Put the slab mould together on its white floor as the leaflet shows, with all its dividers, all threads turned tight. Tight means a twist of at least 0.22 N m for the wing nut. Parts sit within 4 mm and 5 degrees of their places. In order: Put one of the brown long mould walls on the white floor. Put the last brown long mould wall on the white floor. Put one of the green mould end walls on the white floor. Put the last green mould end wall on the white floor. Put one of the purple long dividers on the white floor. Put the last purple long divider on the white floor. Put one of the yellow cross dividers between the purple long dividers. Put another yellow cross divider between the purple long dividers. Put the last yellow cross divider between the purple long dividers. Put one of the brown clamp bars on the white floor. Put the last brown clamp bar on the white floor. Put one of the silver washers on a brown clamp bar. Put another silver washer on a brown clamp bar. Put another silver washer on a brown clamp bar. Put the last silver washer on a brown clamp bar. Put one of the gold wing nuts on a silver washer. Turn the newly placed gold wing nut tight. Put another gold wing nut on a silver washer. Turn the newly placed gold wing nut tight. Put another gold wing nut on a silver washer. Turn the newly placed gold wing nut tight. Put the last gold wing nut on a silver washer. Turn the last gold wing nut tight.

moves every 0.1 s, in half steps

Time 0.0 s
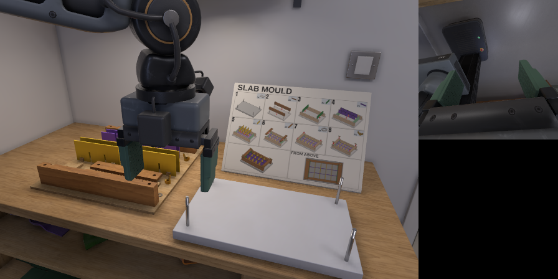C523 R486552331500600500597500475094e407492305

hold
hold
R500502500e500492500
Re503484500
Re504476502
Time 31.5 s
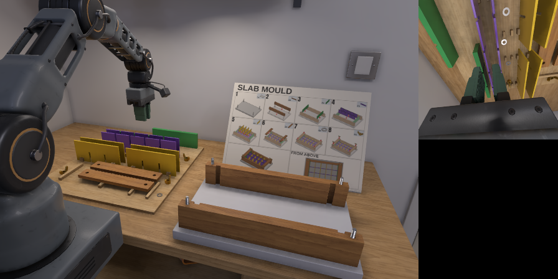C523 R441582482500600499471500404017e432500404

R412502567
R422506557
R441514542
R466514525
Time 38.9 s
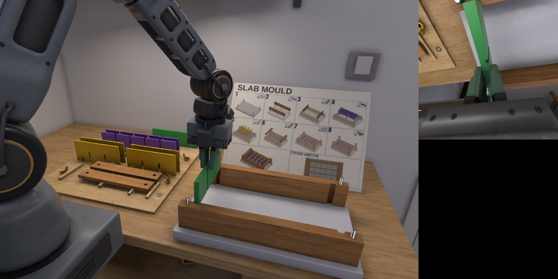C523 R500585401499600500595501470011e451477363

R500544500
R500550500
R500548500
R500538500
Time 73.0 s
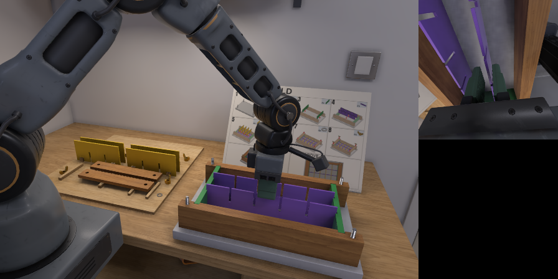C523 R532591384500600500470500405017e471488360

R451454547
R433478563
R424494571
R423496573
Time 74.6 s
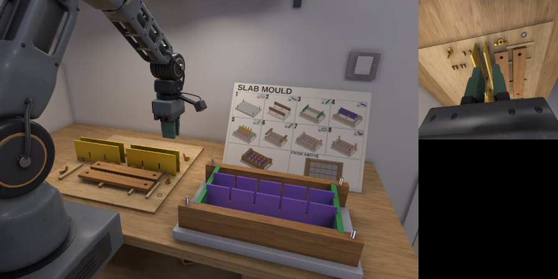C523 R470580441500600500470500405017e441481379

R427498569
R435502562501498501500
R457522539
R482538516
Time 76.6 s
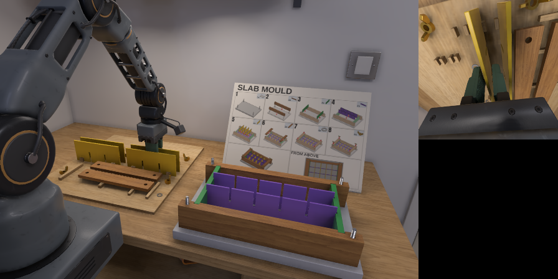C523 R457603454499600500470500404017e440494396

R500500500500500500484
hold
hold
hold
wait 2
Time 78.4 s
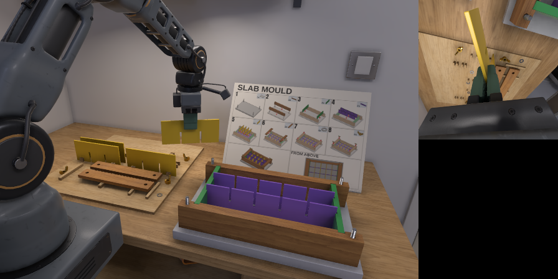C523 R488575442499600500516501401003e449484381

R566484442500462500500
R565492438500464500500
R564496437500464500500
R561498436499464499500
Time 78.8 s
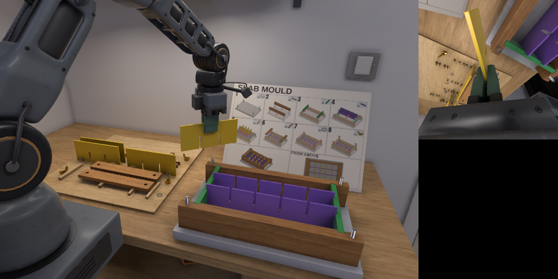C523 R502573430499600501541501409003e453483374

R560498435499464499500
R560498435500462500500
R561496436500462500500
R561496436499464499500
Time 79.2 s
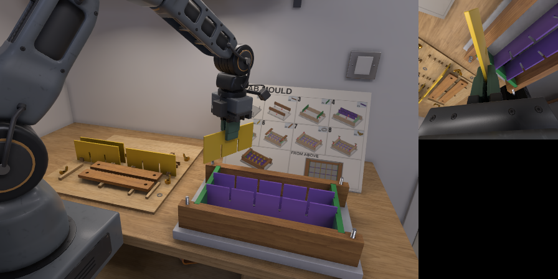C523 R515572416499600501565501424003e458482369

R561496436499464499500
R561498436500464500500
R561498436500464500500
R560498435500464500500
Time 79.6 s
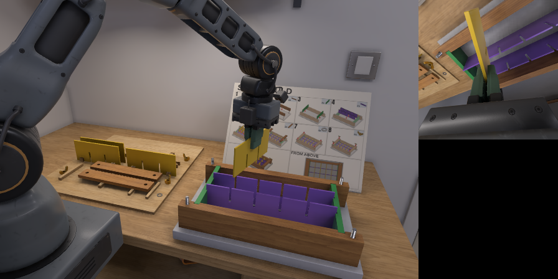C523 R528572403499600501582501443003e463484365

R560498435499464499500
R558498439499464499500
R552504444500468500500
R536524462500478500500
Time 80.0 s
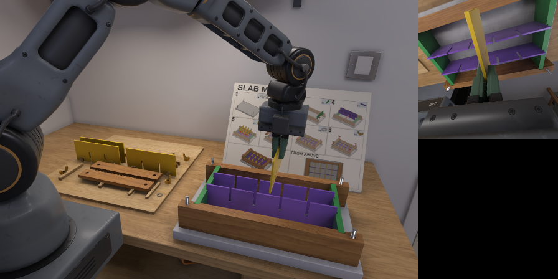C523 R539572391500600500593501463003e470487360

R516540482
R503530497499496499500
hold
hold
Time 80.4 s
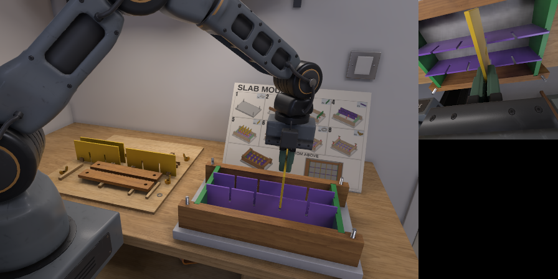C523 R542578387500600500596500471003e473489360

hold
R500508500500502500500
R501518499
R501524499
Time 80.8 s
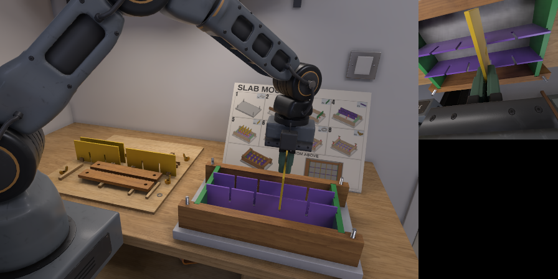C523 R542579387500600500595500470003e473490360

R500528500
R497540500
R500552500
R500560500
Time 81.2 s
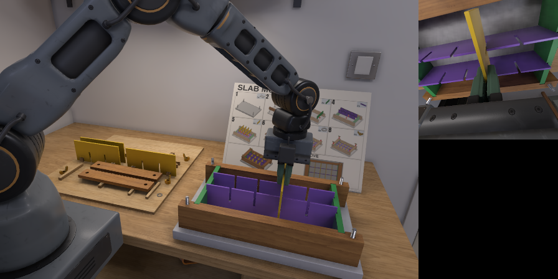C523 R542588387500600500595500470003e476493362

R500558500
R499548499
R500534500
R500518500
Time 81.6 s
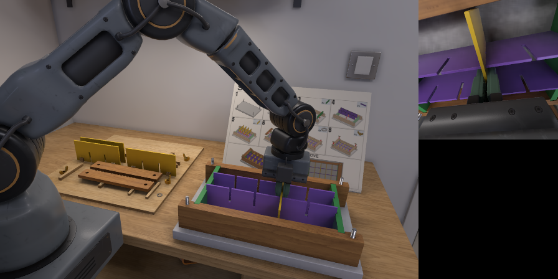C523 R542598387500600500595500470003e480497363

hold
hold
R500500500500500500513
hold
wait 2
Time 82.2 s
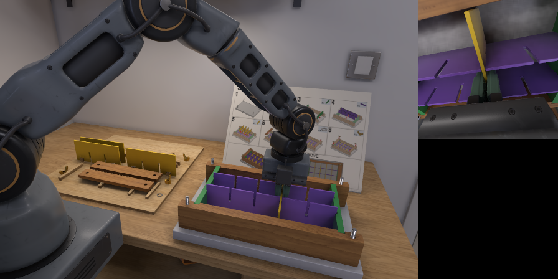C523 R542599387500600500595500470003e480498363

hold
hold
R500496500
R500476500
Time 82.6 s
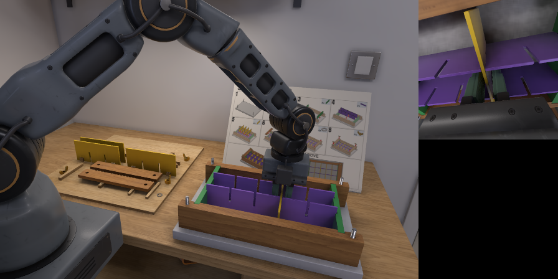C523 R542598387500600500595500470016e480498363

R497452503500502500500
R483438510500506500500
R462438521500512500500
R436456537500520500500
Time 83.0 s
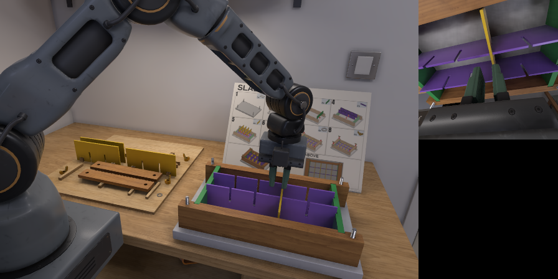C523 R538587389500600500594500465016e474491362

R416480547500528500500
R406494551501532501500
R406496551501532501500
R404496552500532500500
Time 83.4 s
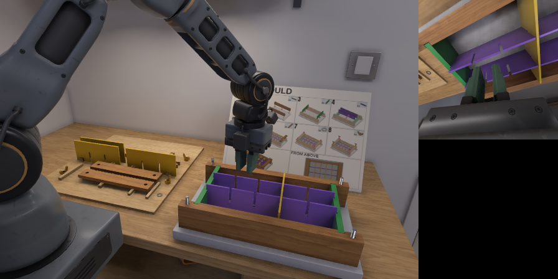C523 R520584399500600500584500446016e462483365

R405496553500532500500
R405496553501530501500
R405496553501530501500
R405496553500532500500
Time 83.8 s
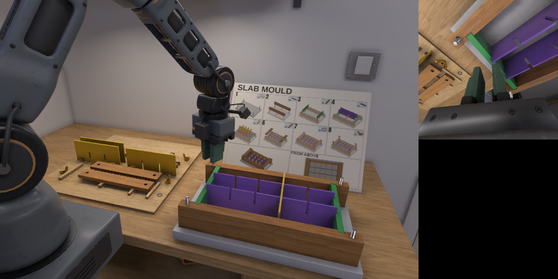C523 R500583410500600500570500428016e452479367

R405496553500532500500
R407496552501532501500
R406496551501532501500
R405496553501532501500
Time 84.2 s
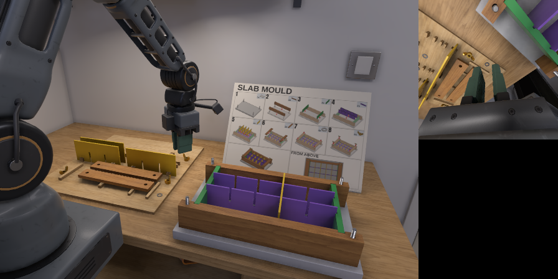C523 R480583421500600500551500414016e443477370

R404496555501532501500
R405494553501532501500
R405494553501530501500
R407496555501530501500
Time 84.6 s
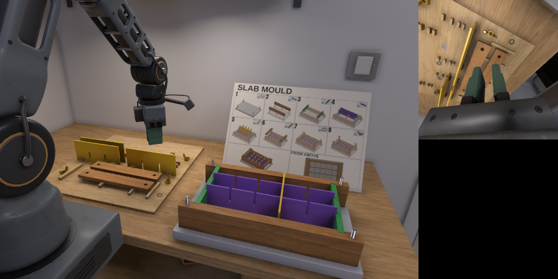C523 R459581432500600501530500405016e436476373

R405496553499532501500
R405496553499532501500
R404496555501532501500
R405496553501532501500
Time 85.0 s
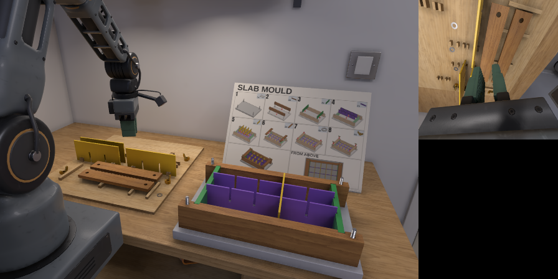C523 R439581443500600500507500400016e429478378

R405496553501532501500
R405496553501530501500
R405496553500530500500
R410498552500530500500
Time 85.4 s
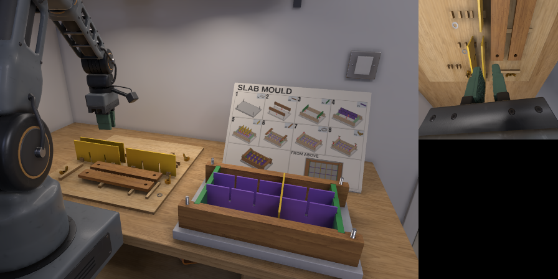C523 R422580453500600500487500401016e421482385

R418504547501528501500
R446522530501518501500
R475538514501510501500
R496532504
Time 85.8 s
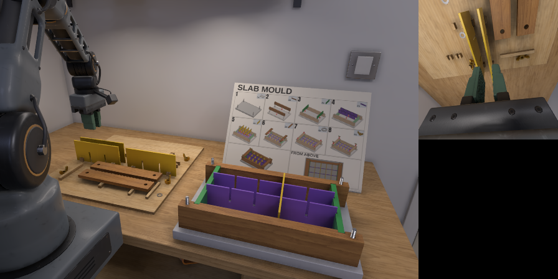C523 R407584461500600500470500404016e416487391

hold
hold
hold
R500516500
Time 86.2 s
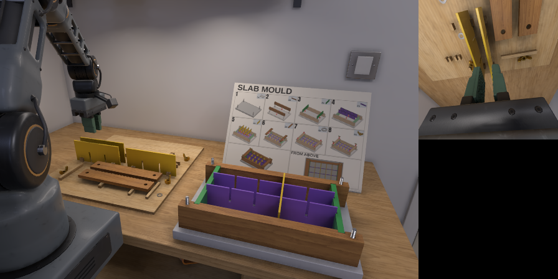C523 R407585461500600500470500405016e416488392

R500534500500498500500
R500544500
R500544500
R501542499
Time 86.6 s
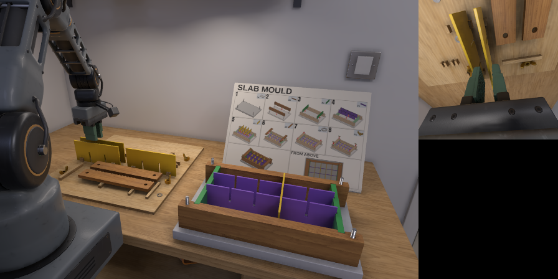C523 R407593461500600500471500404016e416491395

R500542500
R500540500
R500534500
R500522500
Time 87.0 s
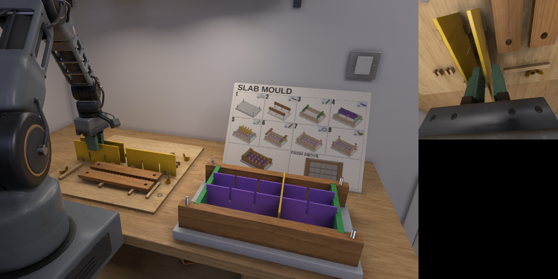C523 R407602461500600500471500404016e415495399

hold
hold
R501498499500500500484
hold
R500500500
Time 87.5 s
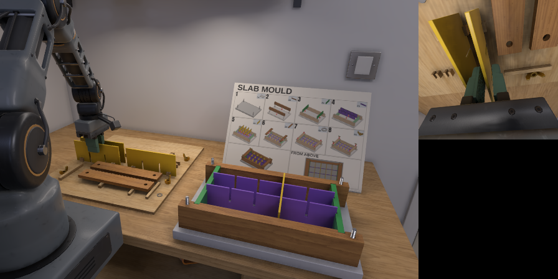C523 R407603461500600500471500404016e415495400

hold
hold
hold
R500496500
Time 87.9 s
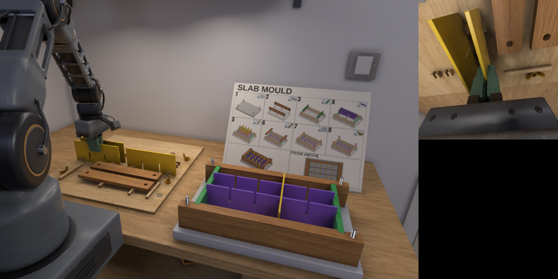C523 R407603461500600500471500404003e415495400

R501476499
R503454492500498500500
R512448465500490500500
R520454433500482500500
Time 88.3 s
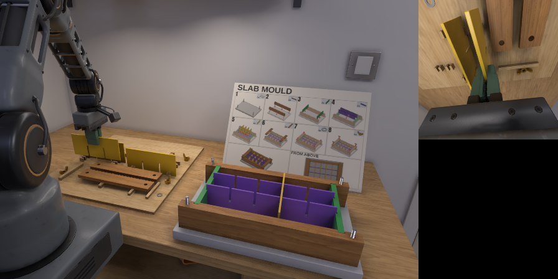C523 R409594456500600501475501403003e416490395

R528464412500476500500
R533470402499472499500
R537476401497470500500
R543478404497470500500
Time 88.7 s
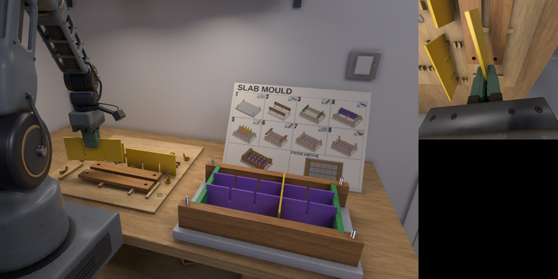C523 R416588436500600500496500400003e420479380

R554480411500468500500
R566480418500466500500
R577482430499464499500
R585484445499464499500
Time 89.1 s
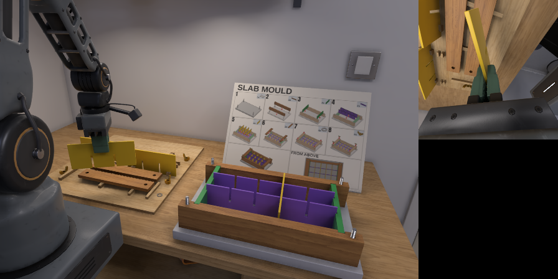C523 R430584420499600501520501402003e425472365

R594486458499462499500
R601488465499462499500
R605490470499462499500
R605490472499464499500
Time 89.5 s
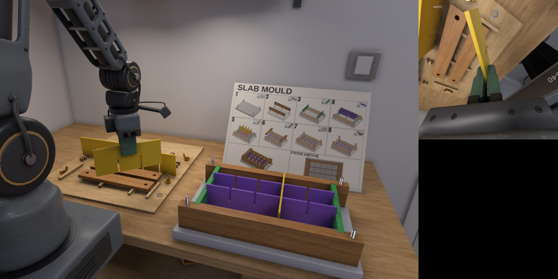C523 R448582413499600501543501410003e429471359

R606490474499464499500
R608490473499464499500
R608490473500464497500
R605490472500462497500
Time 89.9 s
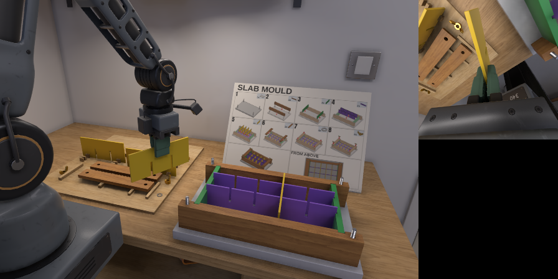C523 R472580407500600501567501426003e435471358

R606488471499462499500
R608490473500464500500
R608490473500464500500
R608490473499462499500
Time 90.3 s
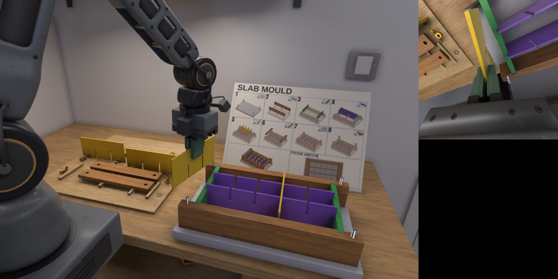C523 R494578401499600501585501447003e444473359

R606490474499462499500
R600492474499466499500
R580500478499472499500
R554508486501482499500
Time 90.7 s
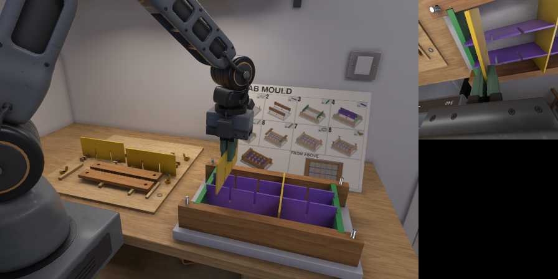C523 R511576397499600500594501466003e454477360

R527508494501490499500
hold
R501500501
hold
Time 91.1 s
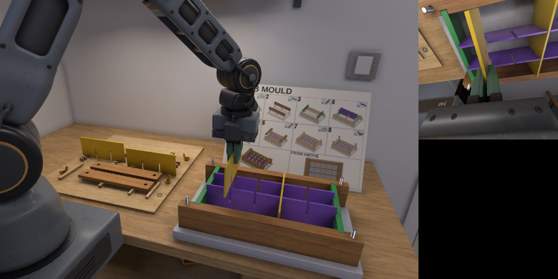C523 R514577396500600501595500470003e456478361

hold
hold
R500506500
R501514499
R501518499
